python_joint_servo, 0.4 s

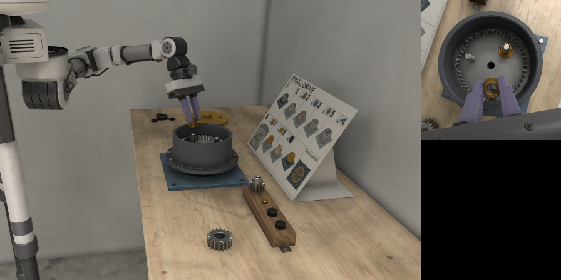R joints -63 90 75 125 74 76 16, 646 -90 163, 9 -44 -89, -98 -20 0, 22. Torso joints 641. Base. Camera 67 -1140 574, 48 79 -37, 86 -51 4
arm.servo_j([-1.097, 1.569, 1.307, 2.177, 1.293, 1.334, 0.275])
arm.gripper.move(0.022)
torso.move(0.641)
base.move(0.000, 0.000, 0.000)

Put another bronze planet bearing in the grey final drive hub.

arm.servo_j([-1.113, 1.532, 1.366, 2.199, 1.356, 1.297, 0.286])
arm.gripper.move(0.012)
